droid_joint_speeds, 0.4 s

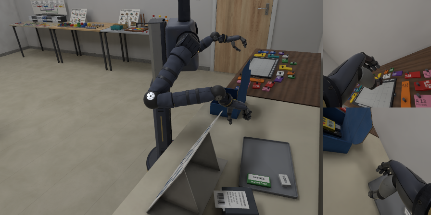R joints -44 35 37 131 67 -58 -30, 323 -379 855, 14 0 -99, 89 43 13, 68, tips 15 5 124, 21 88 125, 4 88 125, -13 89 122, -27 88 109. L joints -17 32 31 134 41 -50 4, 469 390 1008, 62 0 -79, -79 0 -62, 30, tips 15 -24 124, 21 -69 125, 4 -69 125, -12 -70 122, -27 -72 109. Torso joints 699. Base. Camera 82 -1494 1543, -12 87 -48, 99 10 -6

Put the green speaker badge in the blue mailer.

[0.47, -0.76, -0.16, 0.14, -1.52, -0.10, 1.25, 0.29, 0.000, 0.000, 0.000, 0.000, 0.000, 0.000, 0.000, 0.000, 0.000, 0.000, 0.000, 0.000, 0.000, 0.000, 0.000, 0.00, 0.00, -0.01, 0.00, 0.00, 0.00, 0.00, 0.69, 0.000, 0.000, 0.000, 0.000, 0.000, 0.000, 0.000, 0.000, 0.000, 0.000, 0.000, 0.000, 0.000, 0.000, 0.000, 0.001, 0.000, 0.000, 0.000]
